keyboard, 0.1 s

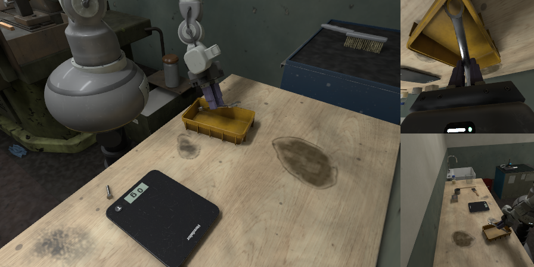R 44 445 662, 33 84 -43, 80 0 60, 17. Camera 528, -1 65 76, 100 1 0

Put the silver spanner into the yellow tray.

> d1 f5 s2 i2 j2 x17
